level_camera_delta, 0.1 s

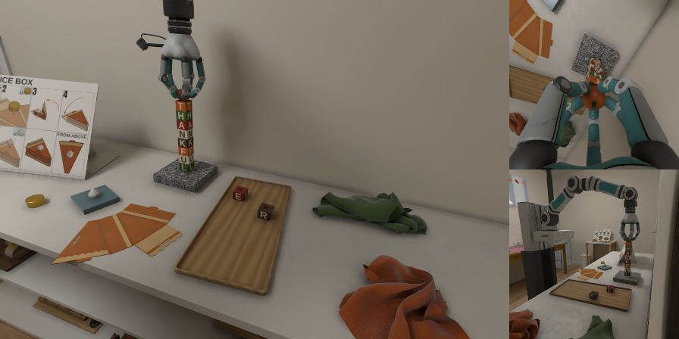R -192 155 758, 0 100 0, 74 0 67, 31, tips 0 -23 146, 22 -7 146, 14 19 146, -15 19 146, -22 -8 146. Base. Camera 431, 3 45 89, 100 -7 0

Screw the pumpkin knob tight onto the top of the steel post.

R501500500501553500486t500513494i483506491m489486492r511485492l515506492 B500500500
